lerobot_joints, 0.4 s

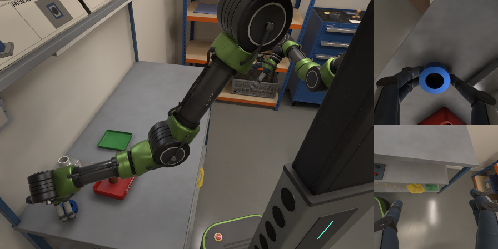R joints 7 26 70 37 -114 9, 652 -160 125, 42 44 -79, 89 -38 26, 126, tips 0 -75 146, 12 74 147, -12 74 147. L joints 93 24 61 40 -79 95, 126 764 22, 1 0 -100, 97 23 1, 47, tips 0 32 145, 12 -32 146, -12 -33 146. Torso joints 758. Base. Camera -391 482 796, 73 -19 -66, -24 -97 2
{"right_j1.pos": 7.0, "right_j2.pos": 26.1, "right_j3.pos": 70.5, "right_j4.pos": 36.6, "right_j5.pos": -113.8, "right_j6.pos": 9.1, "right_grip.pos": 100, "right_thumb_x.pos": 0.0, "right_thumb_y.pos": -74.8, "right_thumb_z.pos": 145.6, "right_index_x.pos": 11.5, "right_index_y.pos": 73.6, "right_index_z.pos": 146.7, "right_middle_x.pos": -11.5, "right_middle_y.pos": 73.6, "right_middle_z.pos": 146.7, "left_j1.pos": 92.9, "left_j2.pos": 24.3, "left_j3.pos": 60.7, "left_j4.pos": 40.5, "left_j5.pos": -79.5, "left_j6.pos": 94.9, "left_grip.pos": 37, "left_thumb_x.pos": 0.0, "left_thumb_y.pos": 31.5, "left_thumb_z.pos": 144.5, "left_index_x.pos": 11.5, "left_index_y.pos": -32.2, "left_index_z.pos": 146.3, "left_middle_x.pos": -11.5, "left_middle_y.pos": -32.9, "left_middle_z.pos": 146.4, "t1.pos": 757.6, "forward.pos": 0.0, "left.pos": 0.0, "turn_left.pos": 0.0}

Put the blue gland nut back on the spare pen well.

{"right_j1.pos": 7.0, "right_j2.pos": 26.1, "right_j3.pos": 70.4, "right_j4.pos": 36.6, "right_j5.pos": -113.8, "right_j6.pos": 9.0, "right_grip.pos": 100, "right_thumb_x.pos": 0.0, "right_thumb_y.pos": -74.8, "right_thumb_z.pos": 145.6, "right_index_x.pos": 11.5, "right_index_y.pos": 73.6, "right_index_z.pos": 146.8, "right_middle_x.pos": -11.5, "right_middle_y.pos": 73.6, "right_middle_z.pos": 146.8, "left_j1.pos": 91.1, "left_j2.pos": 22.5, "left_j3.pos": 73.5, "left_j4.pos": 39.4, "left_j5.pos": -87.1, "left_j6.pos": 103.0, "left_grip.pos": 26, "left_thumb_x.pos": 0.0, "left_thumb_y.pos": 7.5, "left_thumb_z.pos": 137.5, "left_index_x.pos": 11.5, "left_index_y.pos": -11.0, "left_index_z.pos": 141.2, "left_middle_x.pos": -11.5, "left_middle_y.pos": -11.8, "left_middle_z.pos": 141.3, "t1.pos": 757.7, "forward.pos": 0.0, "left.pos": 0.0, "turn_left.pos": 0.0}
